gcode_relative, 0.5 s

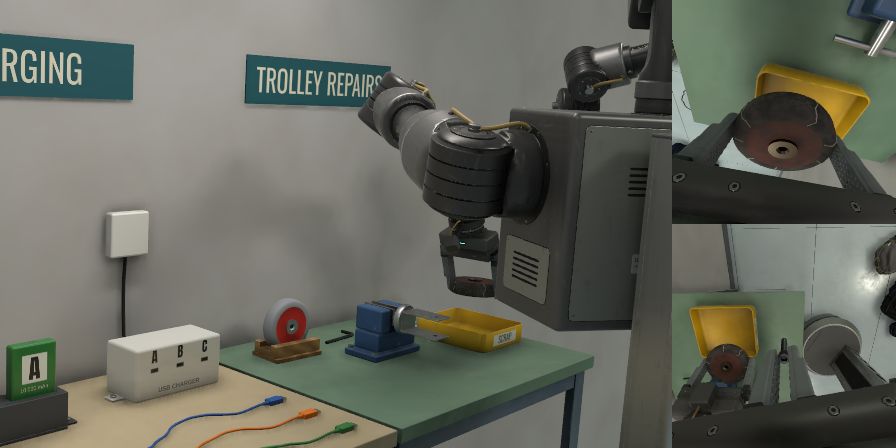R 566 -185 1129, 0 0 -100, -72 -69 0, 12. L 626 -29 972, 15 -27 -95, 85 53 -2, 99. Base. Camera -1016 755 1352, 95 -28 -15, -28 -96 6

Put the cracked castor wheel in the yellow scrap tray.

T1 G91 G1 X0.0 Y0.0 Z0.0 A0.0 B0.0 C0.0 S0.2
T2 G91 G1 X42.4 Y-18.7 Z-45.7 A-1.5 B-1.5 C-12.5 S89.6
